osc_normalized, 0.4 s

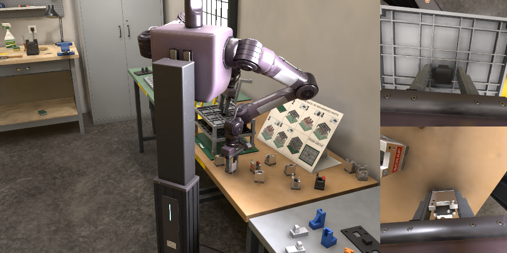R 147 -143 22, 0 0 -100, -97 23 0, 41. L 395 20 197, -16 14 -98, 65 76 0, 50. Base. Camera -1256 -723 906, 79 45 -41, 49 -87 -2

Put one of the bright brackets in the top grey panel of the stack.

[0.080, -0.020, 0.152, 0.000, 0.005, 0.057, 0.58, 0.007, 0.000, 0.197, -0.026, -0.023, 0.000, 0.10, 0.000, 0.000, 0.000]
